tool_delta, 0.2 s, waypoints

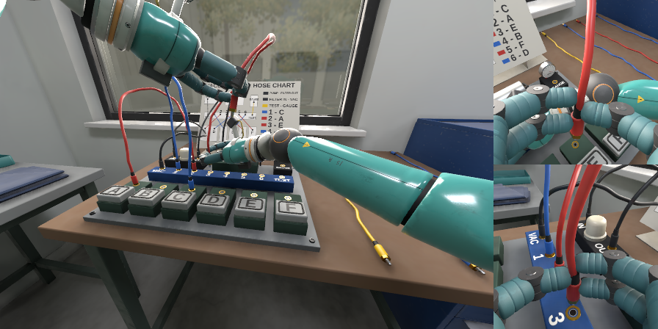R -112 156 439, -83 25 50, 50 -7 86, 2, tips 0 -11 129, 12 6 130, -12 9 131. L -15 -1 299, 70 45 56, 62 2 -78, 3, tips 0 12 130, 12 -6 132, -12 -9 131. Base. Head 0 23. Camera 251, 0 39 92, 100 0 0

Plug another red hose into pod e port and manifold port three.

R492499502501496497498t500509495i500493496m500491495 L500500500500500500497t500491495i500510494m500507496
